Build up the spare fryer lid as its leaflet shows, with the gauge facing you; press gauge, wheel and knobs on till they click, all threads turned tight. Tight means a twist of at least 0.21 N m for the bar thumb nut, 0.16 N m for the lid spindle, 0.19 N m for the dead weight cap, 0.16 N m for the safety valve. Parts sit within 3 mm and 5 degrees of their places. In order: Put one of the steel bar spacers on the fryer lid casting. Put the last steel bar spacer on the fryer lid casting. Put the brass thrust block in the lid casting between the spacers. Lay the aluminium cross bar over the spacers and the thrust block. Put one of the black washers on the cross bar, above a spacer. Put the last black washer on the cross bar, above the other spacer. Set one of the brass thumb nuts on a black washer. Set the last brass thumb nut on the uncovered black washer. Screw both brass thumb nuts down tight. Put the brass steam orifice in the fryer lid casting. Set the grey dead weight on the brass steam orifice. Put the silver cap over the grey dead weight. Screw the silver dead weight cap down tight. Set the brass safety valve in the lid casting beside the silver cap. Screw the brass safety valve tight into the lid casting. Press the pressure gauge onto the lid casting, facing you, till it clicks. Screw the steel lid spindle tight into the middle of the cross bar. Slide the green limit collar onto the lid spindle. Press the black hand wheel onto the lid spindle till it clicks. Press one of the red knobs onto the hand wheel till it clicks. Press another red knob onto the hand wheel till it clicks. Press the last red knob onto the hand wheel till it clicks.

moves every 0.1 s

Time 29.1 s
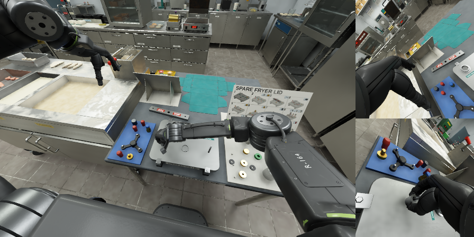C549 R481644325500600500424500564014t513526604i520551605m506553605r492536547l482535543e568574295 L441556343500600500483500402081t513511603i520411604m505410605r491466556l482467550e385530268

hold
R501499499t500507498i500497499m499496498
R501496499t501500500i500499500m500499500
R501482499t500499500i500501500m500501500
R501466499t500498500i500502500m501502500
R503453498t500498500i500503500m500502500e507469505
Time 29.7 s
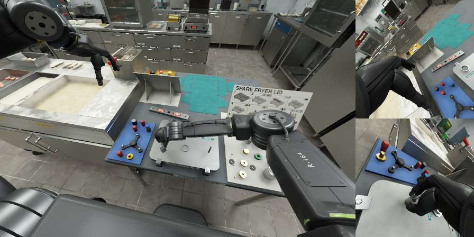C549 R481641325500600500424500564017t513524604i520552606m506554606r492536547l482535543e569571296 L442556343500600499483500402081t513511603i520411604m505410605r491466556l482467550e385529268

R508449497t500498500i500503500m500503500e513466503
R523455496500501500500t500496500i500507500m500505500r500500503l500500502e526469498
R539467493499502500500m500504500r500499503l500499503e538475492
R554482491499503500500r500498506l500498505e549483485
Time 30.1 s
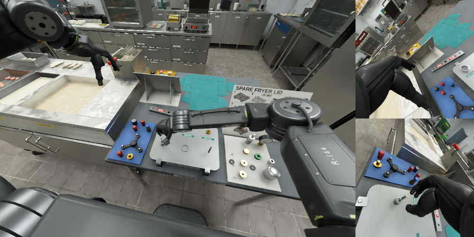C549 R488623325500600501424500565026t513520604i520559606m506559605r492536549l482535544e578560296 L442556343500600499483500402081t513511603i520411604m505410605r491466556l482467550e385529268

R562494490499504500500r500499504l500499502e553491479
R566502489500504500500l500500501e555497473
R567505488500504500500t500499501r500500502l500500501e555497468
R567506488499504500500
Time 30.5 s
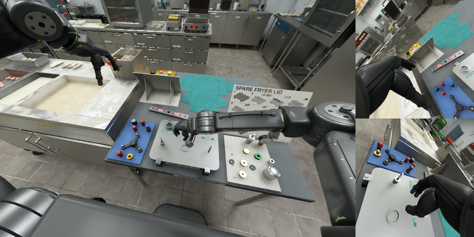C549 R509622321499600501427499569029t513519604i520561606m506560605r492534553l482533547e597558287 L441556343500600500483500402081t513511603i520411604m505410605r491466556l482467550e384530268

R566506488499504500500r500500502
R567506489499505499500l501500503
R567505489500505499500r500500501
R567506489499504499500e539491453
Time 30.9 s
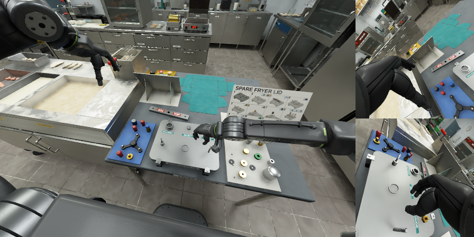C549 R529624319499600501431499572029t513518605i520561606m506560605r492534555l482533549e614557272 L441556343500600500483500402081t513511603i520411604m505410605r491466556l482467550e384530268

R566506488499504500500
R566506489499504500500
R566505489500504499500
R566505489500504499500
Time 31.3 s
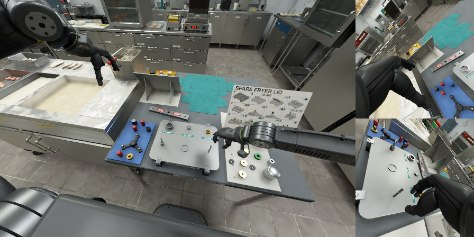C549 R554626315499600500435499576029t513518605i520561606m506560605r492534555l482533550e625554255 L441556343500600500483500402081t513511603i520411604m505410605r491466556l482467550e384530269

R566505489500504499500
R566505489500505500500
R565505489500505500500
R565505489499504500500
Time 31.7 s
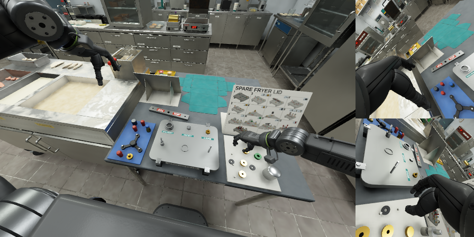C549 R577628312499600501439499579029t513518605i520561606m506560605r492534555l482533550e631555237 L441556343500600500483500402081t513511603i520411604m505410605r491466556l482467550e384530269

R565505489499504499500
R566504489500504499500
R566505489500504499500
R565505489500504499500
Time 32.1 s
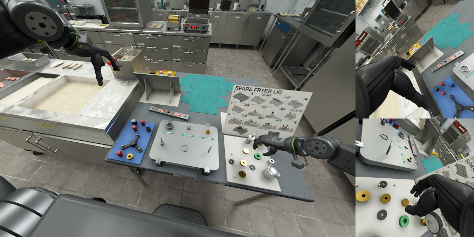C549 R597630309499600500442500582029t513518605i520561606m506560605r492534555l482533550e632556224 L441556343500600500483500402081t513511603i520411604m505410605r491466556l482467550e384530269

R562508490500505499500
R554517491
R543526493
R527534495
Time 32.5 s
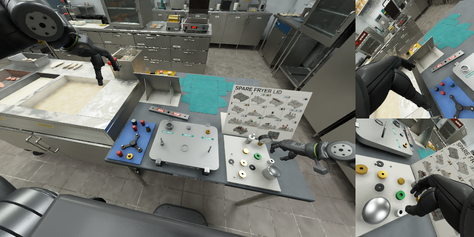C549 R620635306499600500447499585029t513518605i520561606m506560605r492534555l482533550e632557222 L441556343500600500483500402081t513511603i520411604m505410605r491466556l482467550e384530269

R513535497
R504525498500501499500
hold
hold
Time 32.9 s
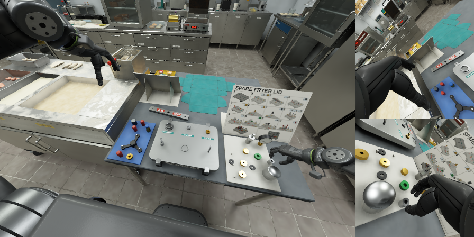C549 R623645305500600500447500585029t513518605i520561606m506560605r492534555l482533550e632559225 L441556343500600500483499402081t513511603i520411604m505410605r491466556l482467550e384530269

R499500499500500500500
hold
hold
hold
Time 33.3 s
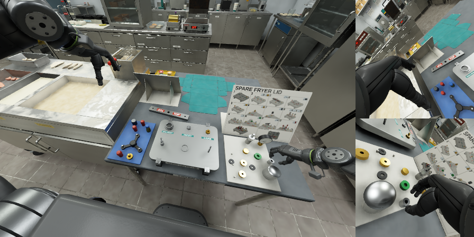C549 R623645305500600500447500585029t513518605i520561606m506560605r492534555l482533550e632559226 L441556343500600500483500402081t513511603i520411604m505410605r491466556l482467550e384530269

R500499499
hold
R499498499
hold
hold
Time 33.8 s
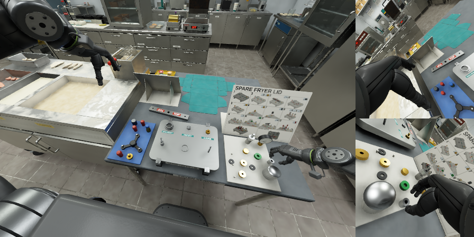C549 R623645305500600500447500585029t513518605i520561606m506560605r492534555l482533550e632559226 L441556343500600500483500402081t513511603i520411604m505410605r491466556l482467550e384530269

hold
R499508499
R499517499
R499523500
R498523500
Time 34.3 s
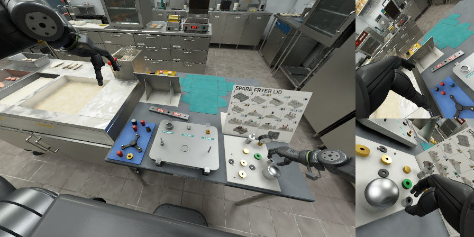C549 R623648305500600500447500585029t513518605i520561606m506560605r492534555l482533550e632561228 L441556343500600500483500402081t513511603i520411604m505410605r491466556l482467550e384530269

R499516500
hold
hold
hold
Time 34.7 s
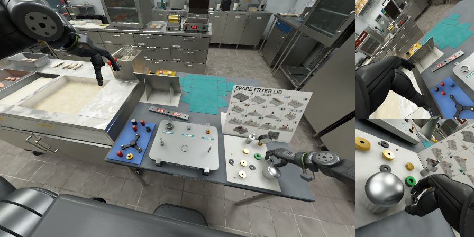C549 R623653305500600500447500585029t513518605i520561606m506560605r492534555l482533550e631562230 L441556343500600500483500402081t513511603i520411604m505410605r491466556l482467550e384530269

hold
Rt500504500i500496500m500497500
R500500500t500507500i500491500m500494500
Ri500494500
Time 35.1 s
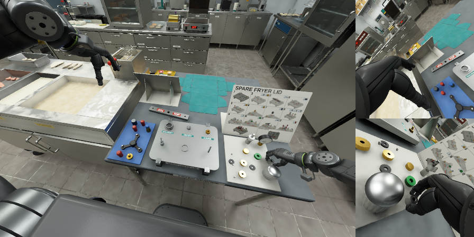C549 R623654305500600500447500585020t513523605i520555606m506556606r492534555l482533550e631562230 L441556343500600500483500402081t513511603i520411604m505410605r491466556l482467550e384530269

Rt500506500i500494500m500494500
hold
Rt500507498i499496499m499497499l500500499
Rt501512496i498494498m499495497r500500497l500500498
Rt501516494i498492497m499493496
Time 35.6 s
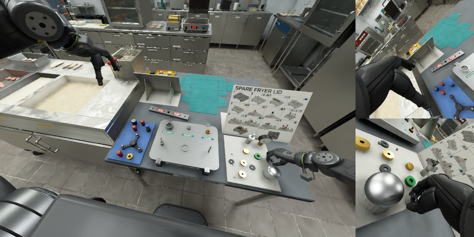C549 R623654305500600500447500585015t513525605i520552606m505554606r492534555l482533549e631562230 L441556343500600500483500402081t513511603i520411604m505410605r491466556l482467550e384530269

Rt501513496i499494498m500494497l500500498
R499497499t501509497i500495498m500495498r500500498l501500498
R495485499r500500498
R489472500r500500498l500500498
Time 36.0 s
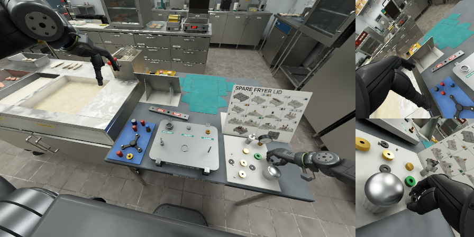C549 R623652305500600500447500585014t513526604i520552605m505554605r492534552l483533547e631562230 L441556343500600500483499402081t513511603i520411604m505410605r491466556l482467550e384530269

R475466502i499496499r500500498l500500498
R459468505
R446473506t501512497i499495499m500494498r499500498l500500498
R440476507t501513496i499494498m500493497
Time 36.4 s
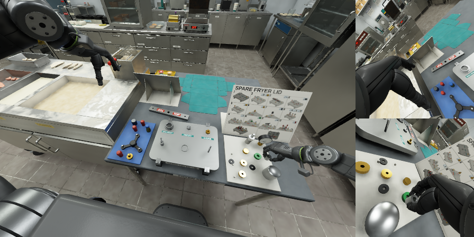C549 R611642307500600500447500585014t513526604i520552605m505554605r492534549l482533545e632558226 L441556343500600500483500402081t513511603i520411604m505410605r491466556l482467550e384530269

R438478507t501514496i499493498r500501498l500501498
R438478507e499495519
R438479507r500501499e498494524
R438479507r500501499l500501499
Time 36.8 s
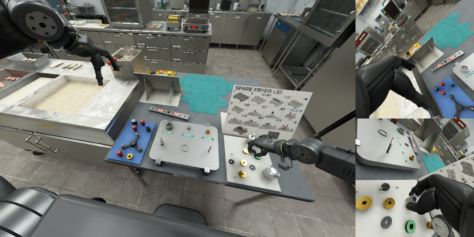C549 R590634309500600500447500585014t513526604i520551605m506554605r492535548l482534543e632556231 L441556343500600500483499402081t513511603i520411604m505410605r491466556l482467550e384529269

R438479507
R438479507
R438479507
R439479507
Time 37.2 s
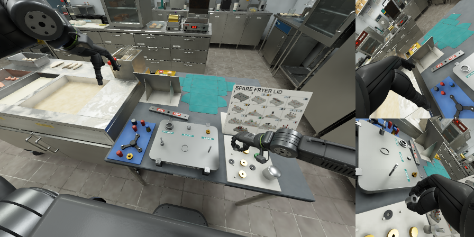C549 R568627312500600500447501585014t513526604i520551605m506554605r492535547l482535542e629555243 L441555343500600500483500402081t513511603i520411604m505410605r491466556l482467550e384529269

R439479507e483496548
R441482506
R450494505
R463507503
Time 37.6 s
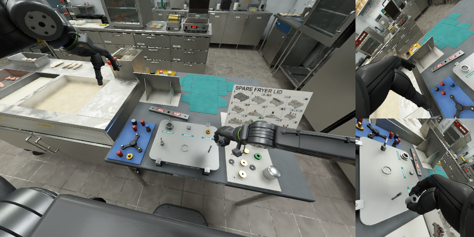C549 R550621314500600500447501585014t513526604i520551605m506554605r492535547l482535542e623555259 L441555343500600500483500402081t513511603i520411604m505410605r491466556l482467550e384529269

R479511501
hold
hold
Rt500509497i499496498m500495498r499501500
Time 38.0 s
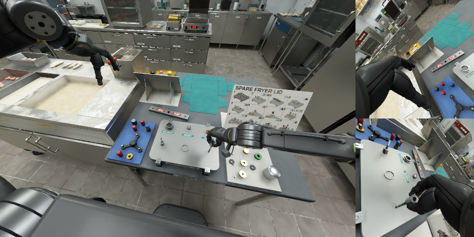C549 R542624315500600500447500585014t513526604i520551605m506554605r492535547l482535542e620558264 L441555343500600500483499402081t513511603i520411604m505410605r491466556l482467550e384529268

hold
Ri499496499
Rt501510497
R501500499
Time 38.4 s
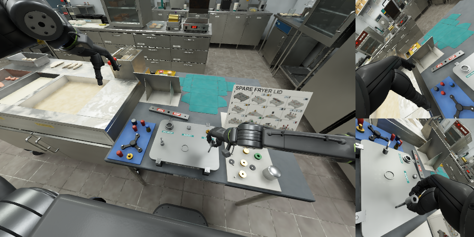C549 R542624315500600500447500585014t512526604i520552605m506554605r491536547l482535542e620558264 L441555343500600500483500402081t513511603i520411604m505410605r491466556l482467550e384529269

R501501499
hold
R501500499
hold
hold
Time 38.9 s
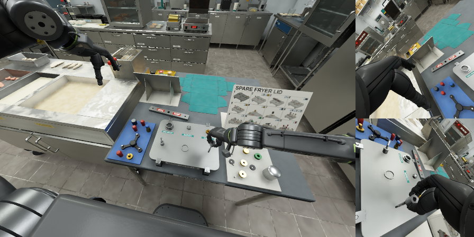C549 R543625315500600500447500585014t512526604i520551605m506554605r491536547l482535542e620558264 L441555343500600500483500402081t513511603i520411604m505410605r491466556l482467550e384529269

R500500499
R498501498
R498502498
R498504498
R500505499
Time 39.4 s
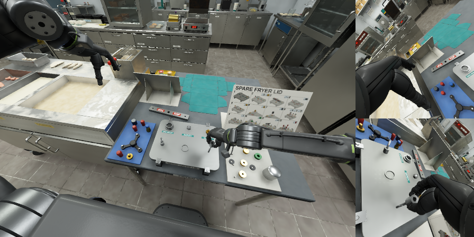C549 R542625315500600500447500585014t512526604i520551605m506554605r491536547l482535542e620558264 L441555343500600500483500402081t513511603i520411604m505410605r491466556l482467550e384529269

R500506499
R500506499
R500506498t502510497m499495498
R500505499
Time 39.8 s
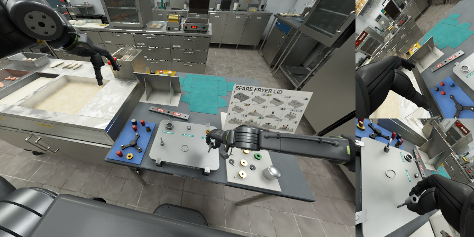C549 R542628315500600500447500585014t512526604i520552605m506554605r491536547l482535542e619560264 L441555343500600500483500402081t513511603i520411604m505410605r491466556l482467550e384529269

hold
hold
hold
R501509499
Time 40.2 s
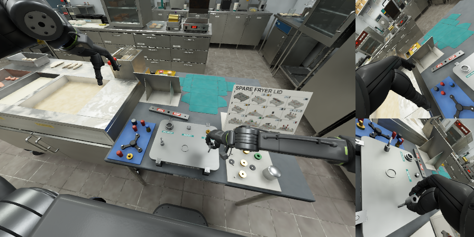C549 R542629315500600500447500585014t513526604i520552605m505554605r491536547l482535542e619560264 L441555343500600500483500402081t513511603i520411604m505410605r491466556l482467550e384529269

R501518498
R501526498
R500526499
R500526499e496513503
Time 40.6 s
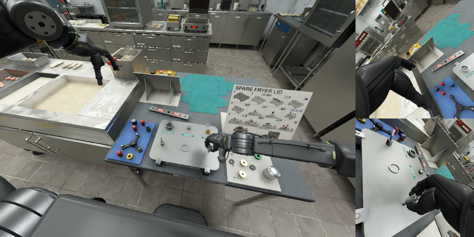C549 R542637315500600500447500585014t513526604i520552605m505554605r491536547l482535542e618565265 L441555343500600500483500402081t513511603i520411604m505410605r491466556l482467550e384529269

R500523499t501511497i499494498m500494498
R500518498t501512497
R500511499t501509497i499495498m500495498
R500505499
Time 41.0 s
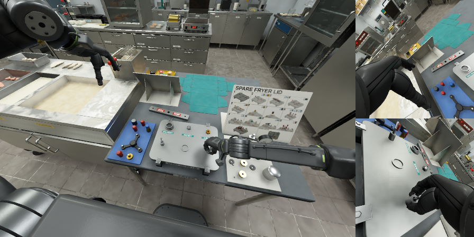C549 R542643315500600500447500585014t513526604i520551605m505554605r491536547l482535542e617569265 L441556343500600500483500402081t513511603i520411604m505410605r491466556l482467550e384530269

hold
Ri499496499
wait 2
Rt500505499i500498499m500498499
R501496499t500499500i500499500m500499500
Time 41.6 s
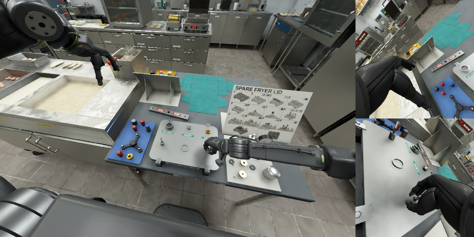C549 R542644315500600500447500585015t513525604i520551605m505554605r491536547l482535542e617569265 L441556343500600500483500402081t513511603i520411604m505410605r491466556l482467550e384530269

R501484499i500501500m500501500
R501469499t500499500i500502500m500502500
R502456499t500498500i500503500m500503500
R506452499t500496500i500506500m500505500r500500501l500500501e509470493
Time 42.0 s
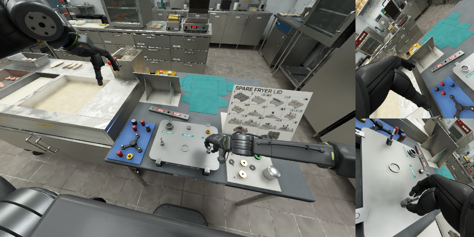C549 R542635315500600500447500585018t512524604i520553605m505556605r491536547l482535542e619564264 L441556343500600500483500402081t513511603i520411604m505410605r491466556l482467550e384530268

R520462501500498500500t500491500i500510500m500508500r500498503l500499503e513471484
R536477502500496500500i500509500r501497504l501498505e517474474
R550496504500494500500r500499504l500499503
R556510504500494500500m500502500r500500503l501498503
